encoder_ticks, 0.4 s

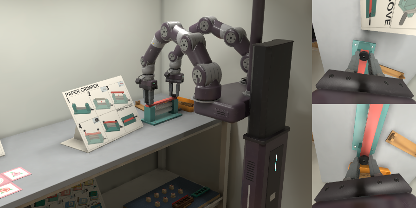R joints -9 41 19 80 1 39 76, 520 -113 123, 1 1 -100, 92 38 1, 29. L joints -11 39 24 75 1 42 -81, 519 97 126, -1 -1 -100, 100 -2 -1, 29. Torso joints 742. Base. Camera -997 1594 777, 67 -68 -30, -72 -70 0
1943,2519,2260,2957,2059,2496,2911,29,1923,2497,2317,2898,2060,2529,1125,29,742,0,0,2048

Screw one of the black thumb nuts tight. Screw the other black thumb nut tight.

1940,2517,2261,2957,2056,2501,3407,23,1922,2493,2320,2899,2054,2526,635,23,742,0,0,2048
